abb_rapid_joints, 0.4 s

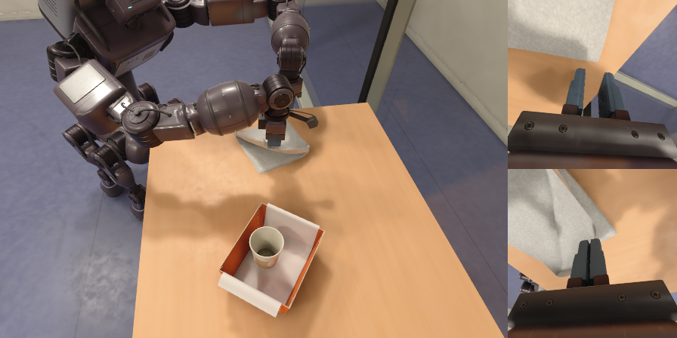R joints 124 36 -58 61 -103 103 16, 871 -20 102, -1 0 -100, 56 -83 0, 2. L joints 123 69 -75 97 93 -89 -60, 780 182 69, -1 0 -100, -90 44 1, 21. Torso joints 48. Camera 1240 -607 779, -39 52 -76, 80 60 0
T_ROB_R: MoveAbsJ [124.3,36.0,-57.5,61.3,-103.0,102.8,16.2], vmax, fine, tool0;
T_ROB_R: g_MoveTo 1.6;
T_ROB_L: MoveAbsJ [123.4,68.6,-75.2,96.7,93.0,-88.5,-59.8], vmax, fine, tool0;
T_ROB_L: g_MoveTo 20.9;
Set_torso [48.2];

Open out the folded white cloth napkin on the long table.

T_ROB_R: g_MoveTo 0.0;
T_ROB_L: MoveAbsJ [122.6,66.5,-75.6,95.3,91.8,-87.4,-59.4], vmax, fine, tool0;
